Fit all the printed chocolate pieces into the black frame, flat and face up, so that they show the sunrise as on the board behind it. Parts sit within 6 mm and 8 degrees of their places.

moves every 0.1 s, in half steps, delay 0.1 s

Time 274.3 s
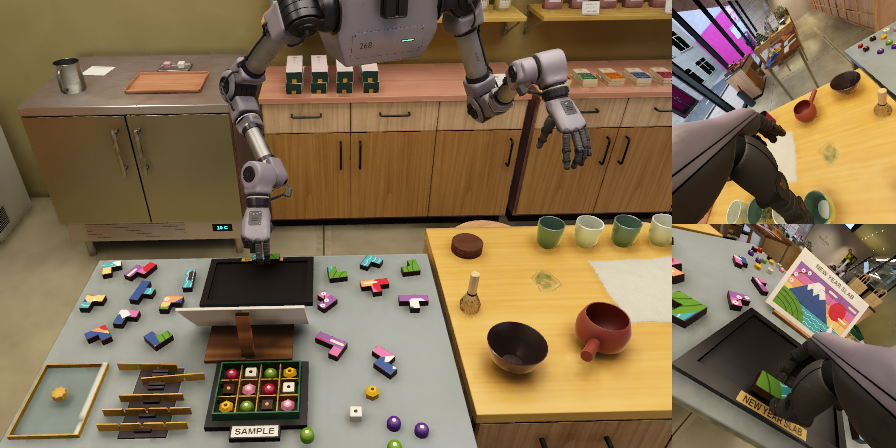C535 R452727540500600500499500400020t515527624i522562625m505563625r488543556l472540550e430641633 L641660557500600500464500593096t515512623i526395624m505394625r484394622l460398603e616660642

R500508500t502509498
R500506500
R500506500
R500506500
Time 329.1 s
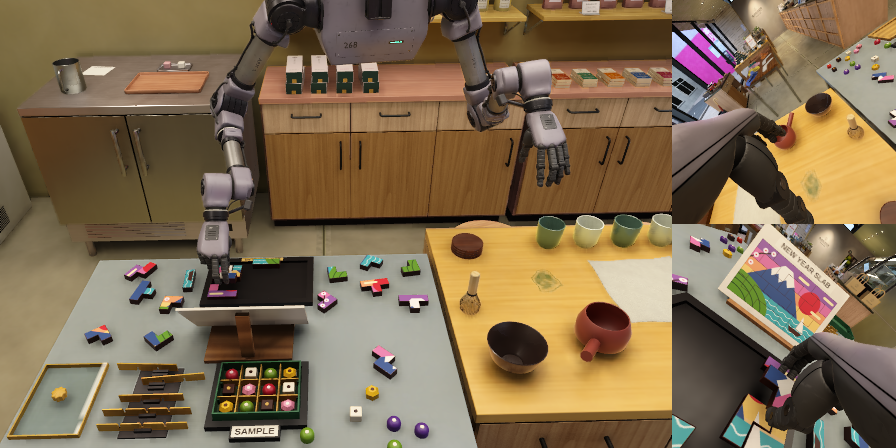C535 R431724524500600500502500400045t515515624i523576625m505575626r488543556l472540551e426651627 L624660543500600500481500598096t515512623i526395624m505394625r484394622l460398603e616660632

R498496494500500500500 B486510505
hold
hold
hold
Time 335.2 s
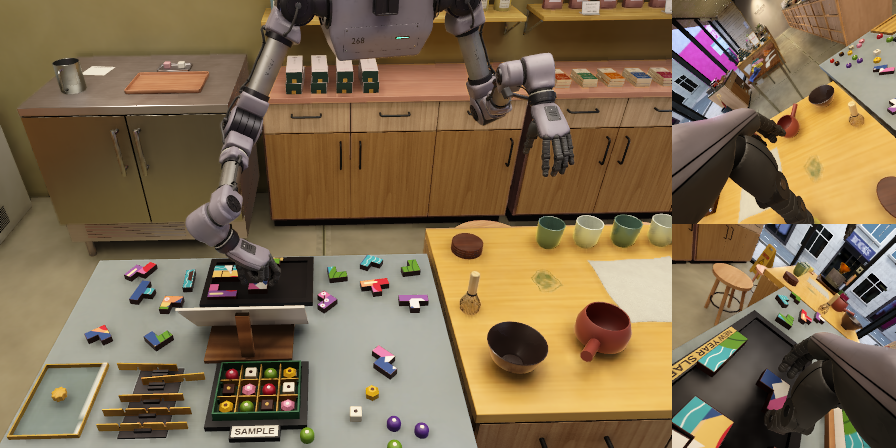C535 R449727517500600500600500502056t515511625i524582625m505582626r489540566l473537559e436652588 L628660549500600500480500598096t515512623i526395624m505394625r484394622l460398603e617660637

R444486512500550500500t500490500i501510500m500510500
R428494515500566500500t500491500i501508500m500509500
R422500517500572500500
R421500515497574500500i500502500
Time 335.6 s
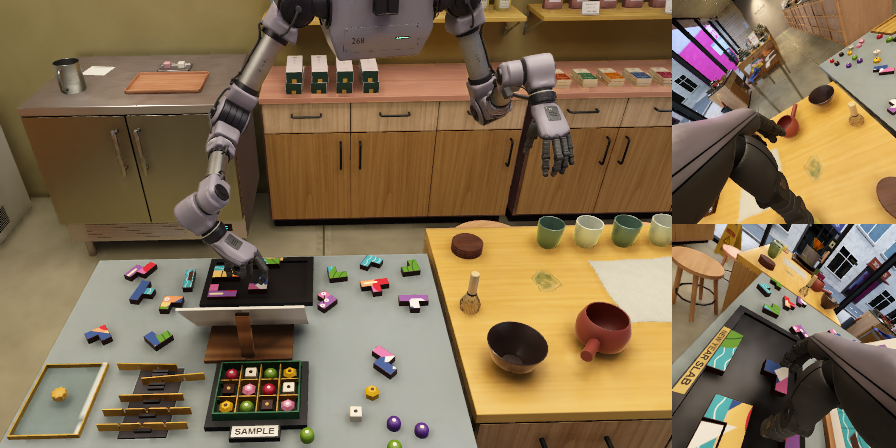C535 R437725519500600501594501466078t514500625i525593625m505594626r489540566l473537559e423647600 L627660549500600500480500598096t515512623i526395624m505394625r484394622l460398603e617660637

R420500513497574500500
R418502515500574500500
R421500515500572500500
R421500515498574501500
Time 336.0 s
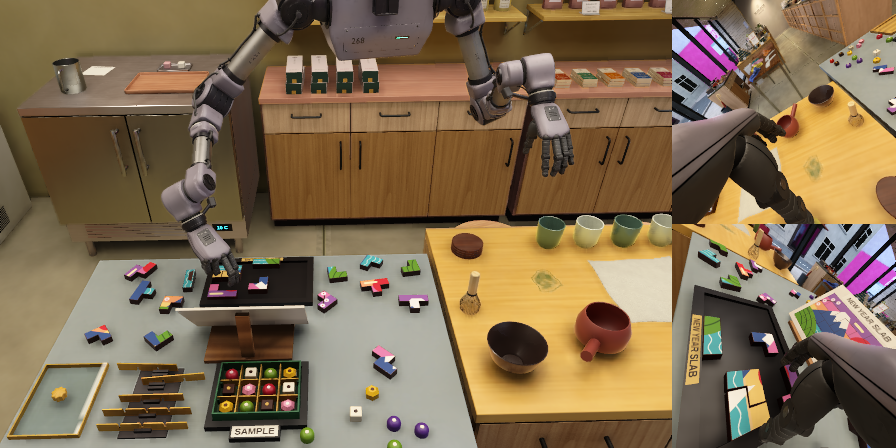C535 R421725521500600501564501423081t514498625i525594625m505595626r489540566l473537559e412639611 L628660549500600500480500598096t515512623i526395624m505394625r484394622l460398603e617660637

R421502515498572501500
R423504514498570501500
R440510510498556501500
R459516509498540501500
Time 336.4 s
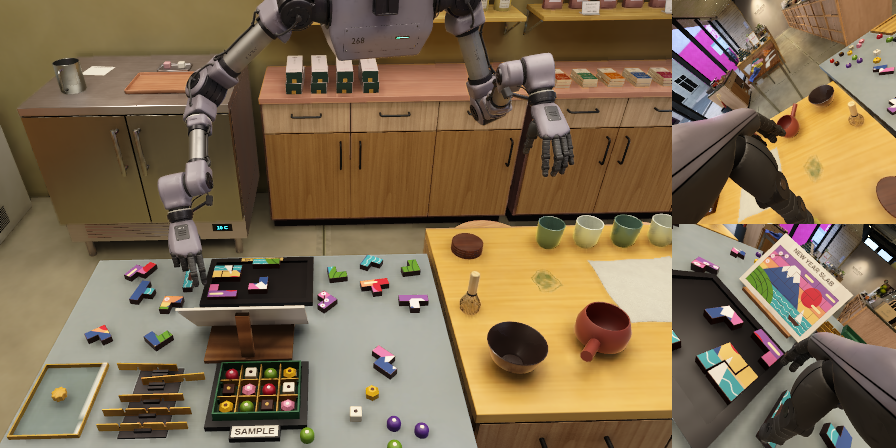C535 R405725524500600500520500402081t514498625i525594625m505595626r489540566l473537559e410636618 L628660549500600500480500598096t515512623i526395624m505394625r484394622l460398603e617660637

R481514505498520501500
hold
hold
hold
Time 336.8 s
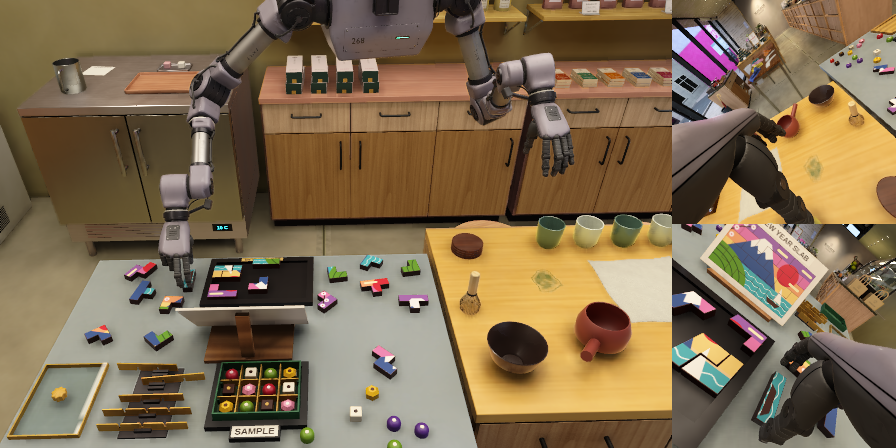C535 R402727525500600499508499400081t514498625i525594625m505595626r489540566l473537559e412638619 L628660549500600500480500598096t515512623i526395624m505394625r484394622l460398603e617660637

hold
R500508500
R500514500
R500520500
R500520500
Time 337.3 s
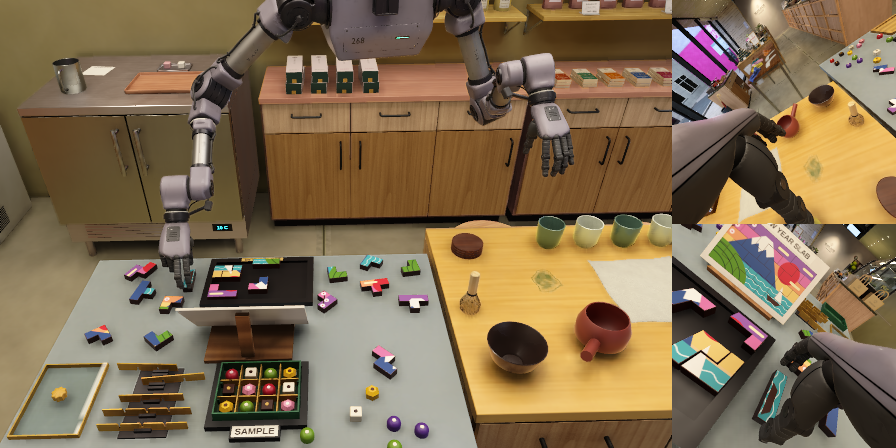C535 R402729525500600499508499400081t514498625i525594625m505595626r489540566l473537559e413640618 L628660549500600500480500598096t515512623i526395624m505394625r484394622l460398603e617660637

R500518500
R500514500
R500508500
hold
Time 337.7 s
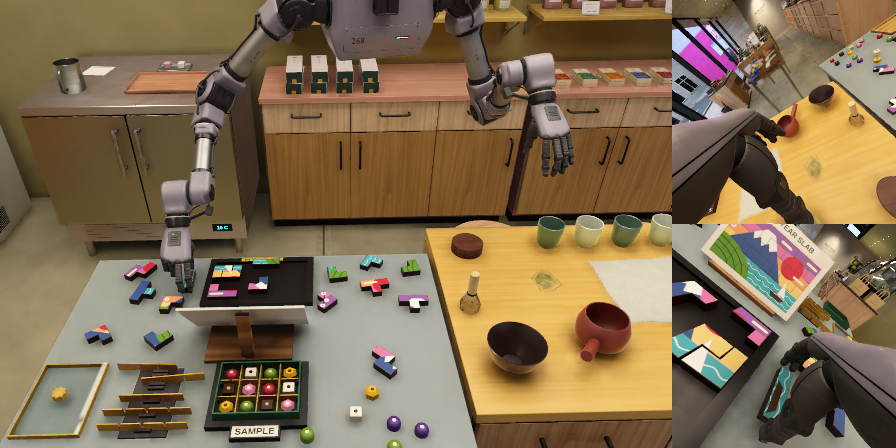C535 R402732525500600499508499400081t514498625i525594625m505595626r489540566l473537559e415642617 L628660549500600500480500598096t515512623i526395624m505394625r484394622l460398603e617660637

hold
Rt501501500i500498500m500499500
Rt501504500i500495500m500496500
hold
Rt500504500i500495500m500496500
Rt500504500i500495500m500495500
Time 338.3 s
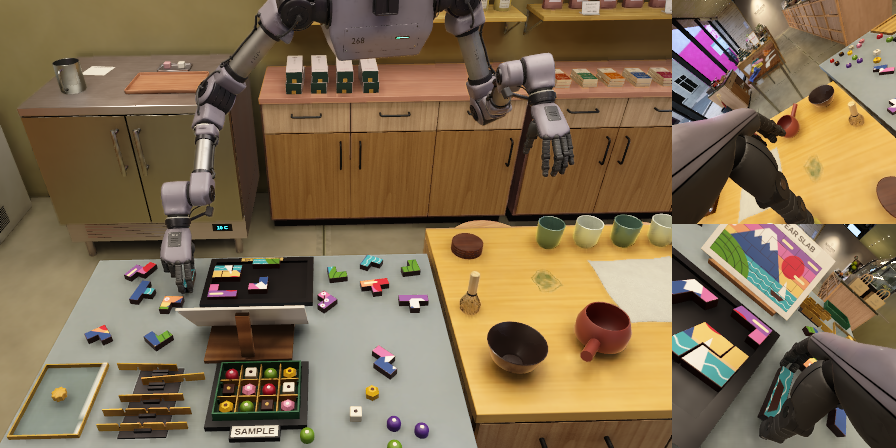C535 R402732525500600499508499400074t515502625i524590625m505591626r489540566l473537559e415642617 L628660549500600500480500598096t515512623i526395624m505394625r484394622l460398603e617660637

Rt500499500i500500501
Rt500501500i500499500m500500499
Rt500506500i500497500m500499499
Rt500512501i500494500m500497500r500500497l500500498
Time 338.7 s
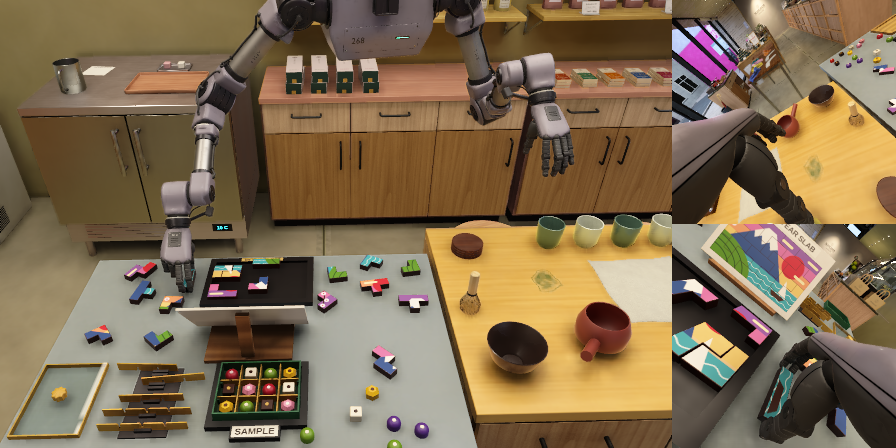C535 R402732525500600499508499400073t515501624i524589626m505589625r489540566l473537559e415642617 L628660549500600500480500598096t515512623i526395624m505394625r484394622l460398603e617660637

Rm500496500
Rt501510500m500495500r500500497l500500497
R500494500r500500497
R500486500503500500500i500494500l500500498
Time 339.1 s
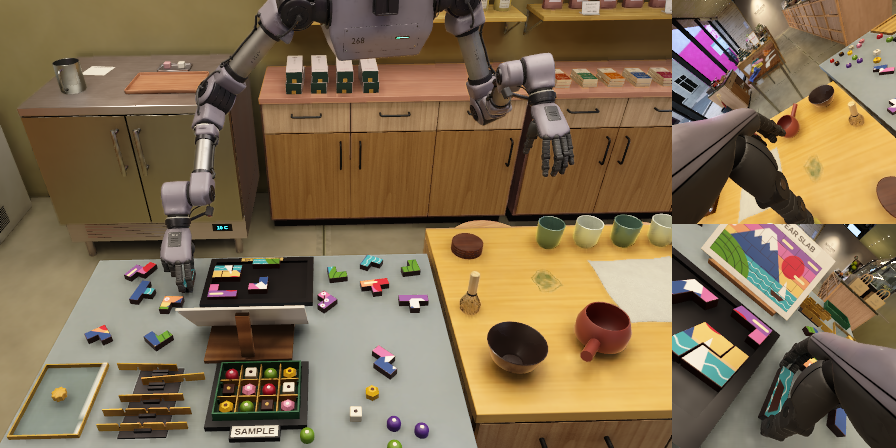C535 R402732525500600499508499400071t515503625i524589626m505589625r489541562l473537556e415642617 L628660549500600500480500598096t515512623i526395624m505394625r484394622l460398603e617660637

R500474500r500500497l500500498
R500466500500500500500
R500470500r500501497l500501498
R500480500500502500500
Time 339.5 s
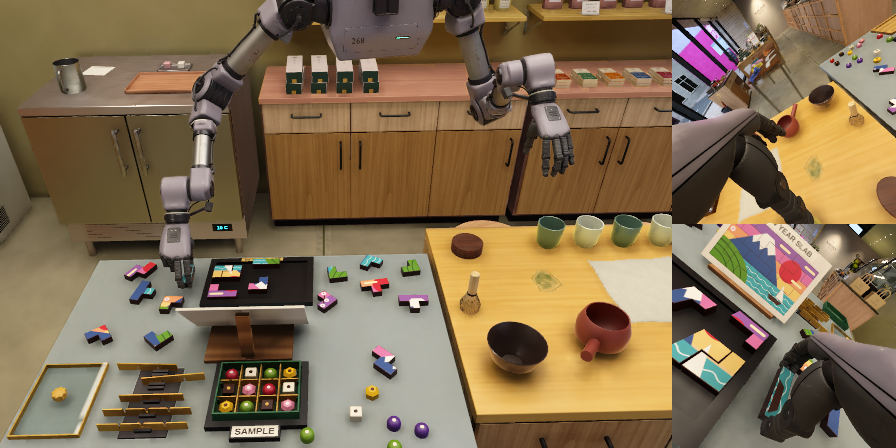C535 R402727525500600500508500400070t515503624i524588625m505589625r488541559l473537554e411638619 L628660549500600500480500598096t515512623i526395624m505394625r484394622l460398603e617660637

R500490500500516500500
R500496500500534500500r500501499l500501498
R501502502500554500500
R502500499500568500500
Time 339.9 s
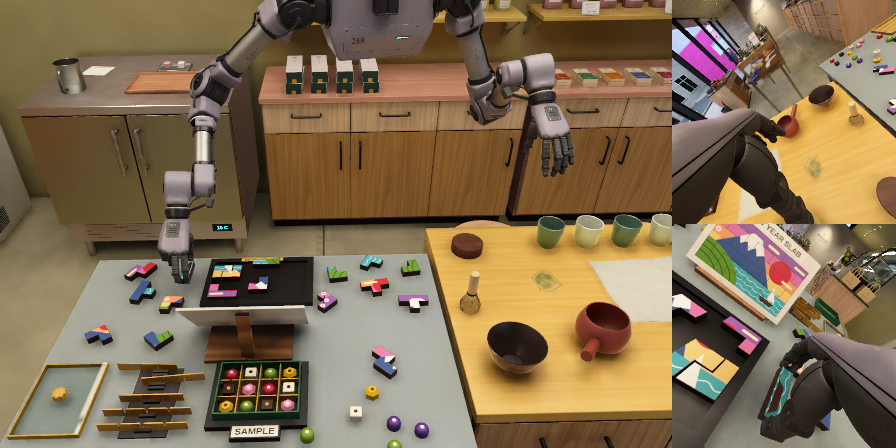C535 R402725525500600501492501400070t515503624i524588625m505589625r488542557l473539552e414640621 L628660549500600500480500598096t515512623i526395624m505394625r484394622l460398603e617660637

R502500499500582500500
R500500500498594501500r500501499l500501499
R502500499498594501500
R502500499498586501500
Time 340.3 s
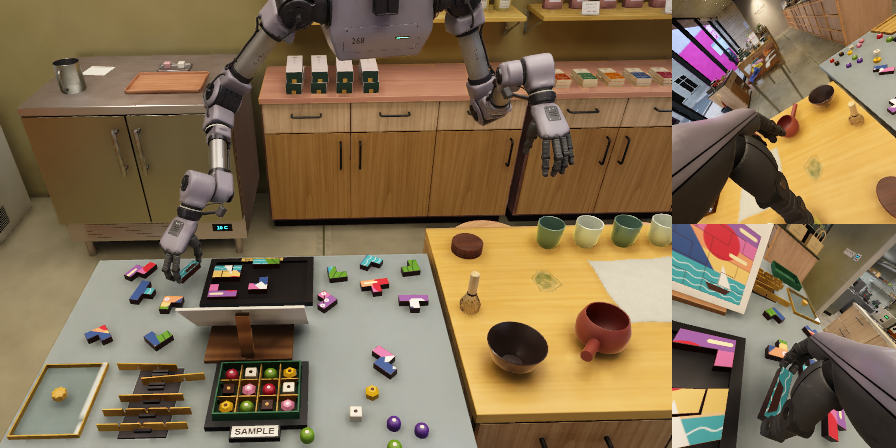C535 R402725525500600500438500422070t515503624i524588625m505589625r488543556l472540551e424649621 L628660549500600500480500598096t515512623i526395624m505394625r484394622l460398603e617660637

R507498502500574500500
R523494513501556502500
R544492524501546502500
R566496537500542500500
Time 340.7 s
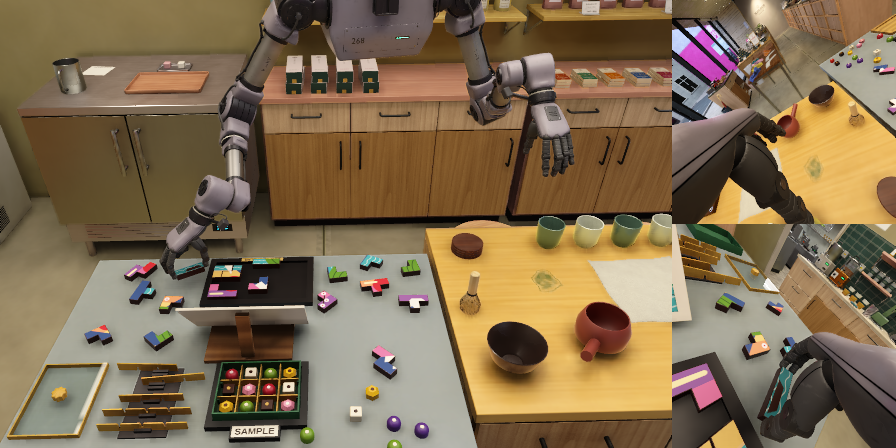C535 R405724527500600500408500460070t515503624i524588625m505589625r488543556l472540550e433655617 L627660549500600500480500598096t515512623i526395624m505394625r484394622l460398603e617660637

R580500545502540499500
R585502548502540499500
R577504542502536499500
R559510531502528499500
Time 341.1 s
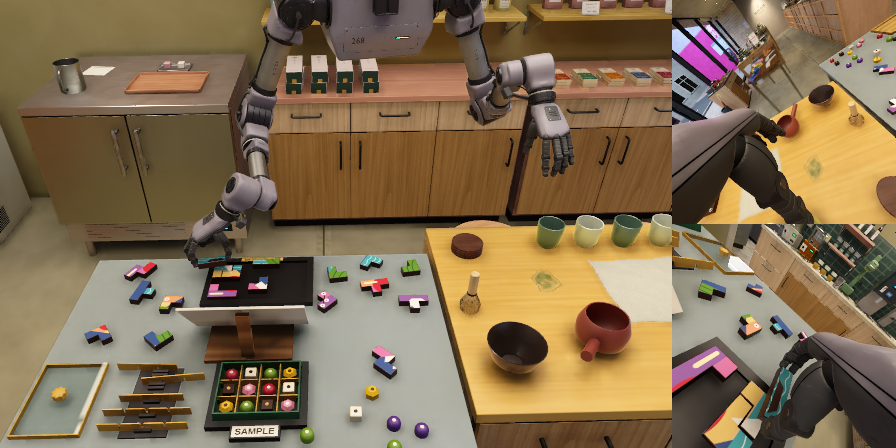C535 R420724536500600500401500488070t515503624i524588625m505589625r488543556l472540550e447661621 L628660549500600500480500598096t515512623i526395624m505394625r484394622l460398603e617660637

R535512519503516500500
hold
R504504502500502500500
hold
